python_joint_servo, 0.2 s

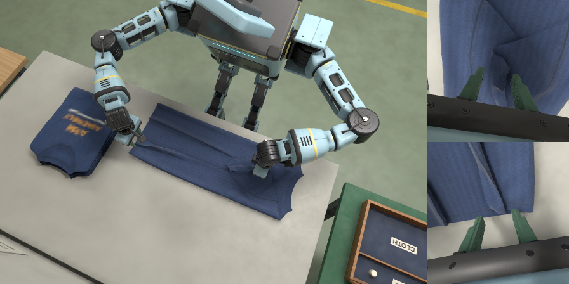R joints 112 42 -89 85 90 -90 -47, 555 -261 849, -11 2 -99, 99 0 -11, 46. L joints 119 52 -98 108 -87 86 -34, 468 258 855, -11 0 -99, 99 -1 -11, 46. Torso joints 379. Base. Camera 908 246 1980, -38 -17 -91, -41 91 0
right.servo_j([1.960, 0.735, -1.552, 1.492, 1.572, -1.570, -0.815])
right.gripper.move(0.046)
left.servo_j([2.073, 0.905, -1.709, 1.890, -1.526, 1.498, -0.602])
left.gripper.move(0.046)
torso.move(0.379)
base.move(0.000, 0.000, 0.000)

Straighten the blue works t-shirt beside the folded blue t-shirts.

right.servo_j([1.976, 0.669, -1.547, 1.361, 1.640, -1.669, -0.873])
left.servo_j([2.079, 0.855, -1.694, 1.775, -1.422, 1.574, -0.669])
